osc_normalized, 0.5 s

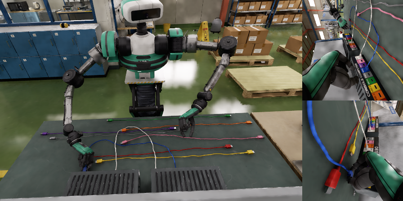R 583 -320 13, 70 -6 -71, 10 99 1, 5, tips 15 32 124, 16 59 125, 7 45 63, -10 43 56, -22 42 51. L 505 215 153, 77 -1 -64, 2 100 0, 9, tips 15 -30 124, 15 -64 125, 7 -43 74, -10 -40 66, -22 -39 60. Base. Camera 1079 38 795, -81 0 -59, 2 100 -3

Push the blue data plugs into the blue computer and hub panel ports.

[0.018, 0.116, 0.183, 0.000, 0.000, 0.006, 1.00, 0.008, 0.033, -0.016, 0.009, -0.032, -0.017, 0.000, 0.000, 0.000, -0.001, 0.005, -0.007, 0.000, 0.000, 0.000, 0.000, 0.000, 0.000, 0.000, 0.000, 0.000, 0.82, 0.000, 0.000, 0.000, 0.000, 0.000, 0.000, 0.000, 0.000, 0.000, 0.000, 0.000, 0.000, 0.000, 0.000, 0.000, 0.000, 0.000, 0.000]
